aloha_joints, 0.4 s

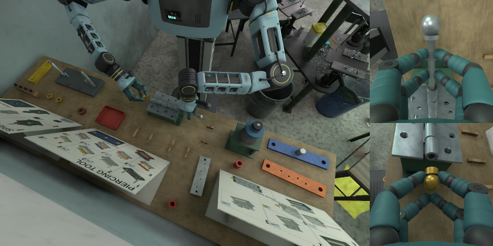R joints 9 81 -48 126 103 -24 15, 359 -160 869, 26 73 -64, 96 -15 22, 13, tips 19 -13 131, 19 15 131, -19 5 129, -19 -7 129. L joints 54 34 -71 113 -118 99 63, 390 83 885, -1 0 -100, 99 -16 -1, 4, tips 19 10 130, 19 -10 130, -19 -9 131, -19 11 130. Torso joints 720. Base. Camera 732 183 1558, -39 -14 -91, -26 96 -4
[0.950, 0.586, -1.244, 1.972, -2.053, 1.719, 1.102, 0.04, 0.019, 0.010, 0.130, 0.019, -0.010, 0.130, -0.019, -0.009, 0.131, -0.019, 0.011, 0.130, 0.151, 1.413, -0.829, 2.199, 1.804, -0.426, 0.263, 0.11, 0.019, -0.013, 0.131, 0.019, 0.015, 0.131, -0.019, 0.005, 0.129, -0.019, -0.007, 0.129, 0.720, 0.000, 0.000, 0.000]

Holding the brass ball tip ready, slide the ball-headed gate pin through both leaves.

[0.956, 0.535, -1.255, 1.952, -2.063, 1.727, 1.130, 0.00, 0.019, -0.001, 0.125, 0.019, 0.006, 0.121, -0.019, 0.009, 0.122, -0.019, -0.007, 0.121, 0.150, 1.414, -0.829, 2.199, 1.806, -0.426, 0.260, 0.00, 0.019, -0.005, 0.128, 0.020, -0.001, 0.125, -0.019, -0.002, 0.125, -0.019, 0.000, 0.126, 0.720, 0.000, 0.000, 0.000]
